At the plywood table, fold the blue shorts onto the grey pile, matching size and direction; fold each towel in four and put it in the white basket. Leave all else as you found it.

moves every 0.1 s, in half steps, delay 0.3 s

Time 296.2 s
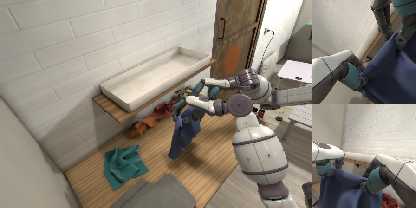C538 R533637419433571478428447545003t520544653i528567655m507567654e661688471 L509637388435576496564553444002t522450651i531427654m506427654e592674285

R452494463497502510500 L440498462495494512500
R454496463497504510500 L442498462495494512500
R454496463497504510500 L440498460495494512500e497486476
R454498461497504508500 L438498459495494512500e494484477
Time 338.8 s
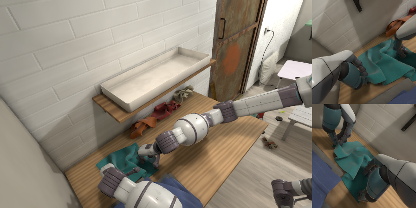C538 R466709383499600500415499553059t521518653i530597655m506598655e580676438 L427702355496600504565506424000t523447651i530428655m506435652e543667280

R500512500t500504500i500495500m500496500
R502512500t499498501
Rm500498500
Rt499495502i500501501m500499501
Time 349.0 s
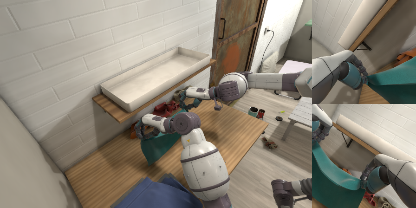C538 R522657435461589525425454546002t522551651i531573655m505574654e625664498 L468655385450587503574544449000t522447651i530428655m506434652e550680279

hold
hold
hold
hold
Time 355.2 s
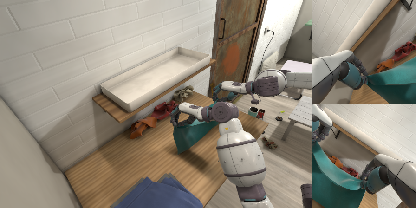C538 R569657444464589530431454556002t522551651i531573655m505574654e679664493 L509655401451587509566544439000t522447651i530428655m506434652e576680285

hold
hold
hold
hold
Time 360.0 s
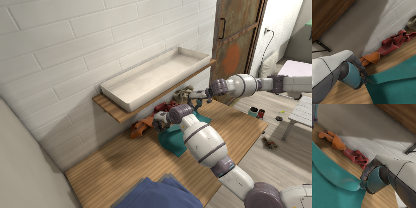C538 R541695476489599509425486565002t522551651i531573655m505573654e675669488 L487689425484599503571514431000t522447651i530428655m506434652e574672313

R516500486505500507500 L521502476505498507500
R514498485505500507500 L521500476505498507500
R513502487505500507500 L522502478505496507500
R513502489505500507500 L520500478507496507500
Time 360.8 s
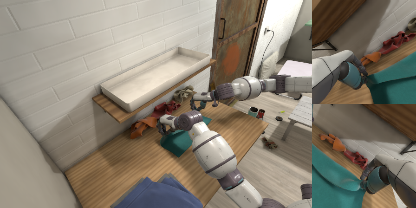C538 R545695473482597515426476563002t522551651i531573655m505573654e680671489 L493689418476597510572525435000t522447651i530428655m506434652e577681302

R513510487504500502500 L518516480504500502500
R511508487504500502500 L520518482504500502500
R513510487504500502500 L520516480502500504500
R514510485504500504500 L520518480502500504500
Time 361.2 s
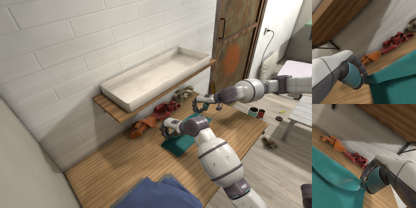C538 R548696470478596518427471562002t522551651i531573655m505573654e684673490 L497691414473595513572529437000t522447651i530428655m506434652e580686296

R514510485 L518516480504500504500
R513510487502500502500e510502503 L518518480e513516467
R511512487 L514520481
R509514489 L514524485498500498500
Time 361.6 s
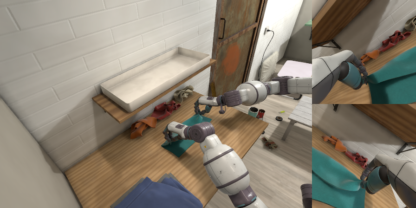C538 R550698467475595521428468562002t522551651i531573655m505573654e686674489 L501694410470594515571532437000t522447651i530428655m506434652e584691290

R509516489498500498500 L513526487
R511518489 L511526487498500498500
R511518489496500498500 L511526487498500498500
R509516491 L511522489498500496500
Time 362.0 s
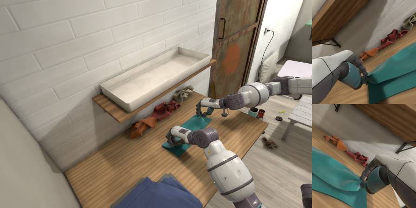C538 R553701465475594522428467561002t522551651i531573655m505573654e688675489 L504699406470594515571533437000t522447651i530428655m506434652e586694284

R505508494498500498500 L507514493498500498500
hold
L500502500
hold
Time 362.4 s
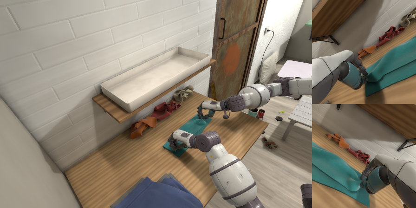C538 R555704462476595520428469562002t522551651i531573655m505573654e689677489 L507703404472595514571531437000t522447651i530428655m506434652e589696282

L502500500
R506494499498500498500 L503492494498498496500
R510488499497500494500 L503486488495494493500
R512484499495500493500 L503482486495494493500
R512486499495500493500 L507484489495494493500
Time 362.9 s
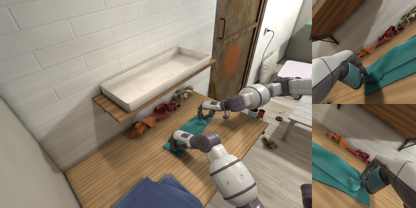C538 R555704462477595519428470562002t522551651i531573655m505573654e689677489 L507704403472595513572530437000t522447651i530428655m506434652e589697281

R512494497495502491500 L507492489493496493500
R511502495493502491500 L507500491493498491500
R511508491493500491500 L507510489493500491500
R511508493495500493500e502494504 L507510489495500493500
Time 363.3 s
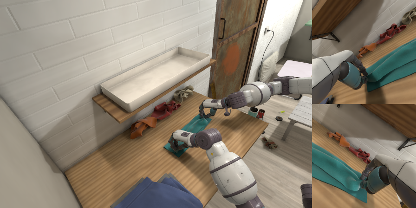C538 R558702462481597516426475563002t522551651i531573655m505573654e689675490 L508701400476597509576524439000t522447651i530428655m506434652e587695282

R507504495496500496500 L505506492496500496500
hold
hold
hold
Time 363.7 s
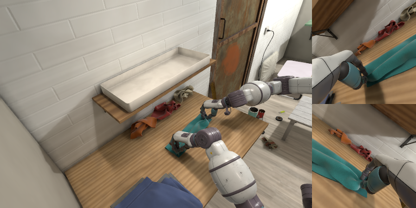C538 R560703460486598512426482564002t522551651i531573655m505573654e689675490 L510702398481598504577518439000t522447651i530428655m506434652e586694282

R500506502498500498500 L500506502498500498500
R500512504496500496500 L500512502496500496500
R498516504495500493500 L500516502495500493500
R498514504495500493500 L498514502495500493500
R493510505494500495500 L496510504496500496500
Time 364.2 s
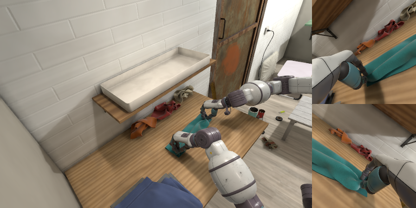C538 R560703460487599511425483564002t522551651i531573655m505573654e688674490 L510703398482598504577517438000t522447651i530428655m506434652e586694282

R491506509496500498500 L493508505496500496500
R489504511496500498500 L491508507
R491504511498500496500t503528488 L491508509496500498500
R493504507t502521492i498483494m501493497 Lt502482492i499518493m500504498
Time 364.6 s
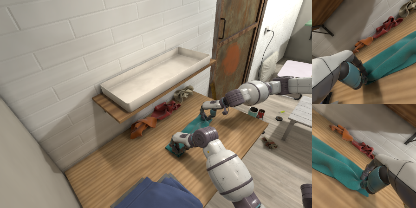C538 R560706461491599508425489565002t522551651i531573655m505573654e688675490 L510705398486599501578512438000t522447651i530428655m506434652e585693284

R495502506t501505498i499493497m501498499 L498504504t500497499i499508497m500498501
Rt500492501i499501500m500502501 Lt499511502i499498499m500491502
Rm500500501 Lt499509502i499500499m500494502
R500500502t499489501i500505500m500503500 L498500500t499513503i500497500m500492502
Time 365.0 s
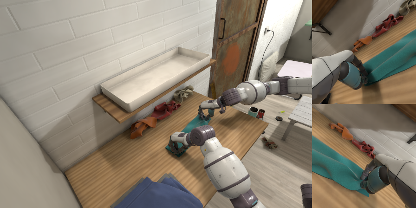C538 R558707463494600506424491565002t522550652i530573655m506573654e686675489 L508707400488599498578509438000t522447651i530428655m506434652e584692287

R498500502i500503500m500502500 L498500502t500507502i500498501m500497501
Rt499491501i500505500m500505500 Lt500506500i500495500m500495500
Rt500489500i500506500m500507500 Lt500506499i500493500m500494499
Rt500490500 Li500493500m500494499
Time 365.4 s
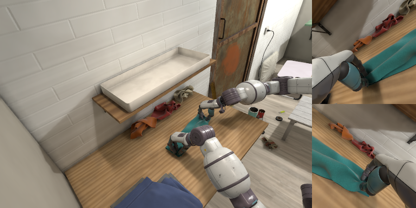C538 R558707463494600506424491565011t522542653i530574654m506574654e686675489 L508707400488599498578509438009t521457653i530428654m506427654e584692287

Lt500504500
Rt501497500
Rt501501500i500503500m500503500 Li500499500m500498500
Ri500504500m500504500 Lt500504500i500496500m500496501
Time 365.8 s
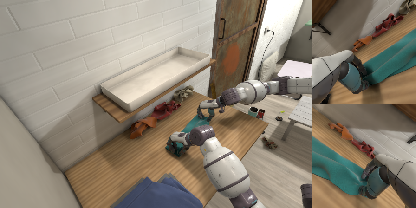C538 R557707463494600506424491565030t521531653i530581654m506581654e686675489 L508707400487599498578509438024t521464653i530420654m506420654e584692287

Rt500502500m500503500 L500498500
hold
Lm500499500
hold
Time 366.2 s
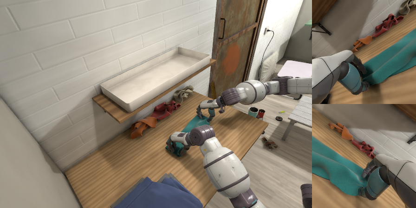C538 R557707463494600506424491565035t521529653i530585654m506585654e686675489 L508707400487599498578509438031t521468653i530416655m506416654e584692287

Rt500498500i500502500m500502500 Lt501501500i500499500m500499500
Rt500496500i500504500m500504500 Lt501504500i500496500m500496500
Rt500497500
Lt500503500
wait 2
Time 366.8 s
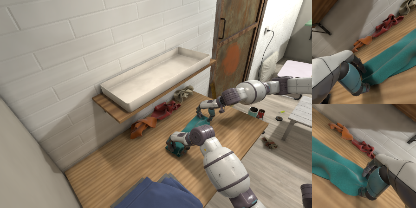C538 R557707463494600506424491565040t521528653i530588654m506588654e686675489 L508707400487599498578509438039t522472653i530412655m505412655e584692287

Rt500498500i500502500m500502500 Lt500501500i500499500m500499500
Rt500495500i500504500m500504500 Lt500504500i500496500m500496500
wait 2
Rt500499500
hold
R500498500t500498500i500501500m500501500 L500498500t500501500i500499500m500499500
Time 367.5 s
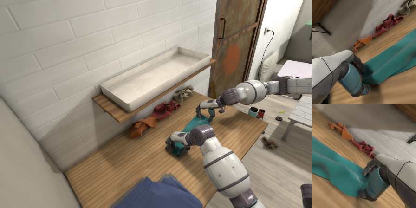C538 R557707463494600506424491565049t521524653i530593654m506593654e686675489 L508707400487599498578509438048t521476653i530408655m505408655e584692287

R500488500t500497500i500502500m500502500 L500490500t500503500i500497500m500497500
R500478500t500498500 L500480500t500501500i500499500m500499500
R500474500t500496500i500504500m500504500 L500474500t500504500i500497500m500497500
R500472500t500499500i500502500m500502500 L500472500t500501500i500499500m500499500e490484499
R502460498502500504500t500496500i500504500m500504500 L502462498504500502500t500505500i500496500m500496500
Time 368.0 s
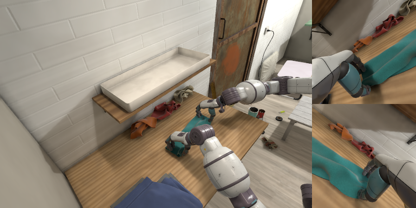C538 R557705463494600506425491565053t521521653i530595654m506595654e686674489 L508705400487599498578509438053t521478653i530405655m505405655e584691288

R504448498505500507500t501499500i500501500m500501500e501482510 L502448496505500507500t500501500i500499500m500499500
R504442496507500509500t501496500i500503500m500503500e499480512 L505442494507500509500t500504500i500496500m500496500
R502442496507500509500 L504442496507500509500
R502464496 L502464496
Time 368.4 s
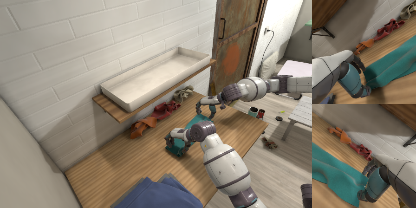C538 R557698463492599507425489565060t521518653i530598654m506598654e685672490 L508698400486599500578511438059t521481653i530403655m505402655e582689287

hold
R500502500500500500500 L498502500500500500500
hold
Rt500503500i500498500m500498500 L502502502t500497500i500502500m500502500
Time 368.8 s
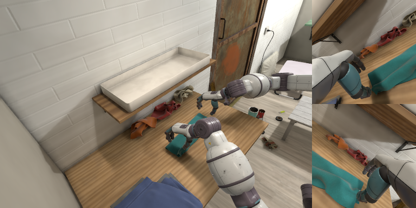C538 R558689463487599511425483564064t522515653i530600654m506601654e685669492 L509688399481598504577517438064t521484653i530400655m505399655e581687286

R495506489498498498500t500506500i500495500m500495500 L510508505500502498500t500495500i500505500m500506500
R490516481496498496500t500507500i500493500m500494500 L515516512499504494500t500494500i500507500m500507500
R487522474496498496500i500495500m500495500 L519522514497504494500m500506500
R488522477496498496500t500505500i500495500m500494500 L518522516499504494500t500495500i500506500m500506500
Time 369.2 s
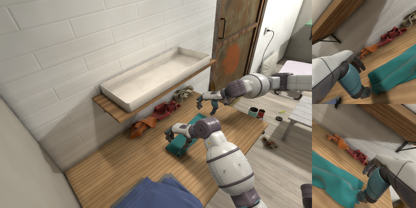C538 R558689463487599511425483564062t522516653i530599654m506600654e685669492 L509689400481598504577517438062t521483653i530400655m505400655e581688286

R489522475497498494500t500506500i500493500m500493500 L520522516499504492500t500493500i500507500m500506500
R489520475497498494500t500509500i500491500m500490500 L521520514499504492500t500490500i500506500m500507500
R489522475496498496500t500510500i500489500m500489500 L519520514499504494500t500490500i500507500m500508500
R491522475496498496500t499510500i500489500m500489500 L519524514497504494500t500490500i500508500m500509500
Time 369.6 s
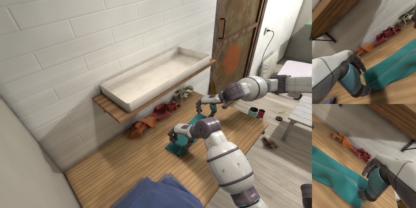C538 R556693458490599508424487563048t522523653i530592654m506592654e681671490 L513693403486599503576513436048t521477653i530408655m505409655e582689287

R491522475496498496500t499509500i500489500m500489500e483506490 L518522516497504492500t500490500i500510500m500510500
R490522477494498495500t500509500i500490500m500495500e483504490 L519522514499504492500t500490500i500511500m500511500
R492524485494498495500t500509500i500495500m500495500 L513524509499504492500t500491500i500506500m500506500
R495528491495500493500t500503500i500495500m500495500 L508530505499504492500t500496500i500506500m500506499
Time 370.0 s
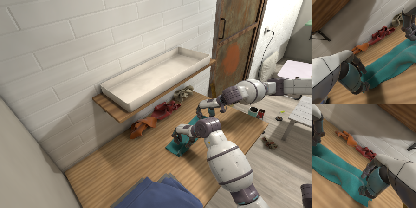C538 R554698452494600505422492563024t521535653i530579655m506579655e677674486 L517698406491600502574508433026t521465653i530418655m505419655e583690290

R498530498497500494500t500503500i500495500m500495500 L502532504499502492500t500496500i500506500m500506500
R498530500496500496500t500504500i500495500m500495500 L502530502499502492500t500496500i500506500m500506500
R500520500i500494500m500495500 L502516502t500495500i500507500m500506500
Rt500504500i500494500m500495500 L500506500t500495500i500506500m500506500
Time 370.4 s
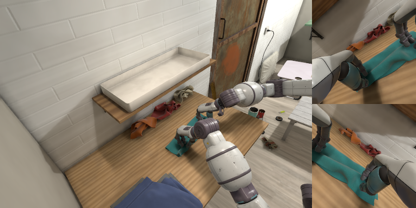C538 R552703449498600502422498562008t521543653i530571655m506572655e674675484 L520703407497600501573503431008t521456653i530427655m505428655e584691291

R500500498500500500500t500504500i500494499m500494500 Lt500495500i500507500m500506500
R500500500t500504500i500495499m500494500 Lt500495500i500506499
Rt500505500 Lt500494499
Rt500506499 Lt501490497i499509497m501504498
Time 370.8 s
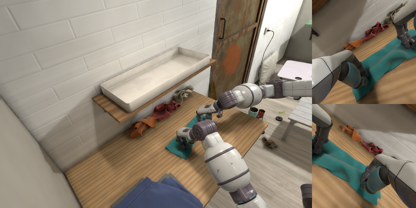C538 R552707449500600501422499562000t522547653i530565655m506566655e675677484 L520707408500600500572500431000t521451654i530434656m505436655e585692292

Rt500507500 Lt502479492i499516494m501507496
Rt500505498i500495498m500499499 Lt504469486i498523490m501510494
Rt501512496i499490497m500496498 Lt505465484i498525489m501511494
Rt503524490i498482493m501492496 Lt505466484
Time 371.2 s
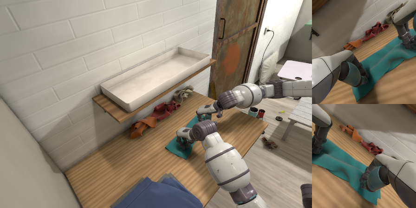C538 R552707449500600501422499562000t521549654i530564655m506561655e674677484 L520707408500600500572500431000t521449654i530436655m506439655e585692292

R500502500t505535484i498475489m501489494 L500502500
Rt505535484i499475488
R500504500 L500504500
R498502502t505530487i500482492m502494496 L498504502t505471487i498519491m501506496
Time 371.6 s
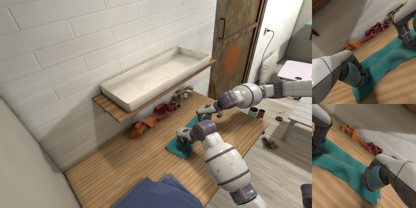C538 R552707449500600501422499562000t520551653i528563655m506559654e675677484 L520707408500600500572500431000t520448653i530439655m505442653e585692292

R494504503t504516493i500491496m502499498 L495504506t503484493i499508496m501501498
R491502505t502502499i501500499m501505501 L493502507t502498499i500496501m500495501
R491504507t502496500i503505500m500507501 L491502507t501504501i499496500m500493501
R491502507t501497500i500502499m500506501 L491504507i499498499
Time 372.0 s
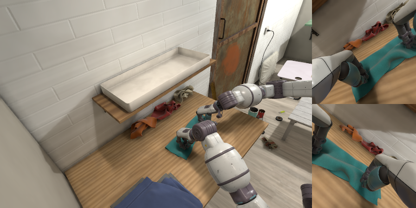C538 R552707449500600501422499562000t519552653i527564655m505558653e675677483 L520707408500600500572500431000t520447653i532438655m505442653e585692292

R491502507t501497501i500502500 L493504507t501504501i499497500m500496501
R491502507t501497501i500503500m501506501 L493504507t501503500i499498500m501497501
R491504507t501497501i500504500m501506501 L493504509t501503500i500498500m501497500
R491504507t500496500i500506500m501508501 L491504509m500497500
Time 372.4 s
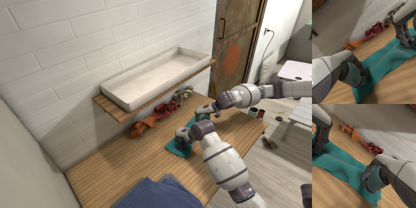C538 R550708450500600500422500562000t521550653i530567654m505565654e674677483 L518708409500600500572500431000t521450653i530434655m505435654e584692294

R491504507t500495500i500506500m500507501 L491504507t500502500i500497500m500497500
R491502507t500494499i501506500m500507500 L491504507t500503500i500496500m500496500
R491502507t500495500i501505501 L493504507t500504500i500494500m500495500
R491502507t500493500i501506501m500507501 L491504507t500504500m500494501
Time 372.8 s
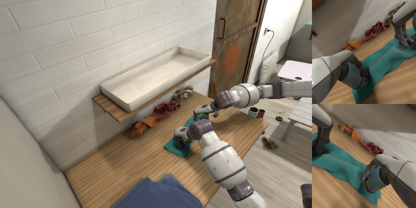C538 R549708452500600500422500562003t521547653i530570654m506571654e673677483 L516708411500600500572500431000t521453653i530432654m506432654e584691296

R491502509t500497501i500506501m499506501 L491504507t500505500i500494500m500495501
R491502509t500495500i500509500m499509501 L491502509t500506500i500494501m500493501
R491502507t500498500i499508500m499508500 L491502509i500494501
R491502507t500496500i499508500m500508500 L491502509t500504500i500493501m500492501
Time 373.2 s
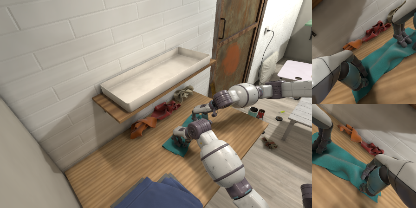C538 R547708453500600501422500562016t521540653i531576654m506577654e672677482 L515709412500600500572500431008t521456653i530428654m506427654e584691297

R489502507 L491504507t500501500i500494500
R489502507t500494500i500506499m500507500 L493504507t500503500i500492500m500492500
R491504507t501492500i500509499m500509500 L493504509t500506500i500490500m500490500
R493504505t501490500i500512499m500512500 L493504507t500509500i500487500m500487500
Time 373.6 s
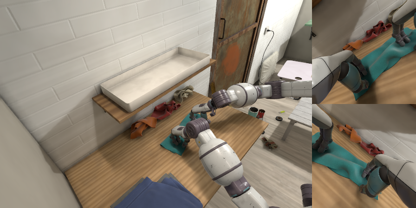C538 R545708455500600501422499562028t521537653i530585654m506585654e671677482 L513709414500600500572500431020t521462653i530421655m506421654e583690299

R496502504t500489500i500514500m500514500 Lt500511500i500486499m500485500
Rt500489500i500514500m500515500 Lt500511500i500485499m500485499
Rt500488500i500514500m501515500 Lt500511500i500485499m500484499
R500502500t500488500i500514499m501514499 Lt500512500i500485499m500485499
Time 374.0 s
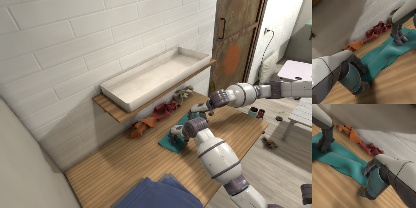C538 R544708456500600501422499562047t522528653i529595653m506595654e670676482 L512709415500600500572501431038t521468653i530410654m506410654e583689301

Rt500488500i500514499m501514499 Lt500512500i500485499m500485499
Rt500489500i500513499m500513499 Lt501512500i500486499m500486499
Rt500490500i501511500m500511500 Lt501511500i500487499m500487499
Ri500501501 Lt500510500i500489499m500489500
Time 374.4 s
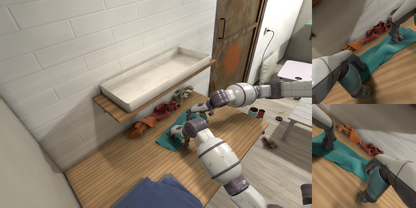C538 R544708456500600501422499562079t521513653i530613653m506613653e670676482 L512709415500600500572501431071t521482653i530391653m506391653e583689301

Ri500493502m500502501 L500500500t500507500i500494500
Ri500490502m499498501 Li500499501m500498501
Ri500491501m499495501 Li500506502m500502502
Ri500494501m499494501 Li500510502m500505502
